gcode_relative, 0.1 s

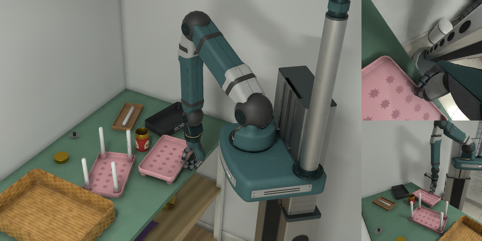R 211 -307 29, 53 -27 -81, -71 38 -59, 4, tips 15 37 124, 21 56 125, 4 55 126. Base. Camera 495 1220 1289, -14 -81 -56, -99 17 0

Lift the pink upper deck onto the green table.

G91 G1 X0.0 Y0.0 Z0.0 A0.0 B0.0 C0.0 S0.0
M100 (thumb) -0.5 -4.1 1.5
M100 (index) 0.0 3.0 1.0
M100 (middle) 0.0 2.5 1.0
